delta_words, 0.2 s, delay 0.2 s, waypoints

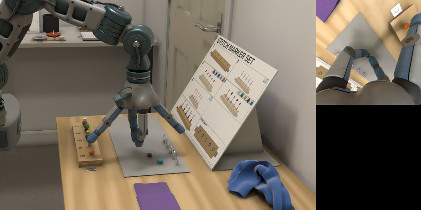R -34 519 1170, 1 100 0, -31 0 95, 9, tips 0 -14 158, 121 0 141, 0 14 157, -121 0 141. Base. Camera 580, 1 34 94, 100 -4 0

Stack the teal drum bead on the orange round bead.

R left 45 up 11 near 9 cw 16 close 3t500501499i500500500m500498500r500500500 B500500500
